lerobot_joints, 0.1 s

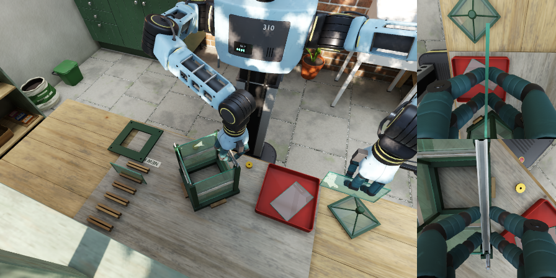R joints 105 4 -109 76 -69 82 116, 466 26 205, -6 -6 -100, -66 75 0, 5, tips 19 -12 130, 19 9 130, -19 10 130, -19 -11 130. L joints 124 64 -123 94 -76 88 24, 485 365 260, 0 0 -100, 100 -4 0, 0, tips 19 6 130, 19 -6 130, -19 -6 131, -19 6 131. Torso joints 772. Camera 846 125 810, -54 -25 -80, -35 93 -5
{"right_j1.pos": 105.2, "right_j2.pos": 4.0, "right_j3.pos": -108.6, "right_j4.pos": 76.1, "right_j5.pos": -68.7, "right_j6.pos": 81.6, "right_j7.pos": 115.7, "right_grip.pos": 4, "right_thumb_x.pos": 18.8, "right_thumb_y.pos": -12.1, "right_thumb_z.pos": 129.9, "right_index_x.pos": 18.6, "right_index_y.pos": 8.6, "right_index_z.pos": 130.4, "right_middle_x.pos": -18.6, "right_middle_y.pos": 9.6, "right_middle_z.pos": 130.2, "right_ring_x.pos": -18.6, "right_ring_y.pos": -11.1, "right_ring_z.pos": 130.2, "left_j1.pos": 124.2, "left_j2.pos": 64.0, "left_j3.pos": -122.6, "left_j4.pos": 94.4, "left_j5.pos": -76.0, "left_j6.pos": 87.5, "left_j7.pos": 23.8, "left_grip.pos": 0, "left_thumb_x.pos": 19.4, "left_thumb_y.pos": 6.3, "left_thumb_z.pos": 130.0, "left_index_x.pos": 18.6, "left_index_y.pos": -6.1, "left_index_z.pos": 129.9, "left_middle_x.pos": -18.6, "left_middle_y.pos": -6.4, "left_middle_z.pos": 130.7, "left_ring_x.pos": -18.6, "left_ring_y.pos": 5.9, "left_ring_z.pos": 131.0, "t1.pos": 772.0}

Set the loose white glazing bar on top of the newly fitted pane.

{"right_j1.pos": 105.6, "right_j2.pos": 6.0, "right_j3.pos": -108.6, "right_j4.pos": 79.5, "right_j5.pos": -70.1, "right_j6.pos": 78.8, "right_j7.pos": 117.1, "right_grip.pos": 0, "right_thumb_x.pos": 18.8, "right_thumb_y.pos": 1.2, "right_thumb_z.pos": 124.0, "right_index_x.pos": 18.6, "right_index_y.pos": -12.2, "right_index_z.pos": 118.6, "right_middle_x.pos": -18.6, "right_middle_y.pos": -11.7, "right_middle_z.pos": 118.6, "right_ring_x.pos": -18.6, "right_ring_y.pos": 10.2, "right_ring_z.pos": 119.1, "left_j1.pos": 124.2, "left_j2.pos": 64.0, "left_j3.pos": -122.6, "left_j4.pos": 94.3, "left_j5.pos": -76.0, "left_j6.pos": 87.6, "left_j7.pos": 23.8, "left_grip.pos": 0, "left_thumb_x.pos": 19.8, "left_thumb_y.pos": -13.7, "left_thumb_z.pos": 119.1, "left_index_x.pos": 17.6, "left_index_y.pos": 27.0, "left_index_z.pos": 103.9, "left_middle_x.pos": -19.6, "left_middle_y.pos": 28.6, "left_middle_z.pos": 104.7, "left_ring_x.pos": -19.6, "left_ring_y.pos": -31.1, "left_ring_z.pos": 101.0, "t1.pos": 772.0}
